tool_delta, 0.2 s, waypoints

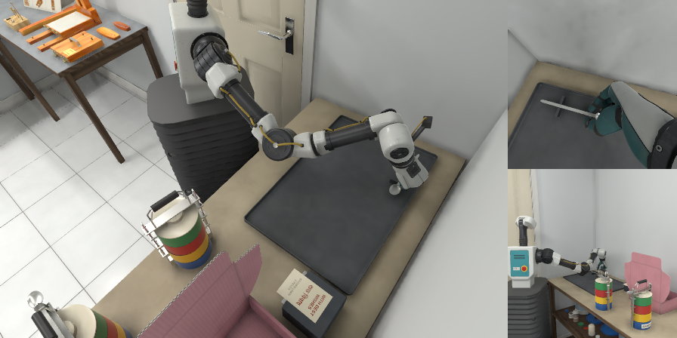R 402 790 596, 7 82 57, 65 39 -64, 5, tips 15 32 124, 16 60 125, 6 43 74, -10 40 66, -21 39 59. Base. Camera 1649, -7 77 63, 100 9 0

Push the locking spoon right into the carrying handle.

R500499508505500504501t500500500i500502500m500500501r500500501l500500500 B500500500
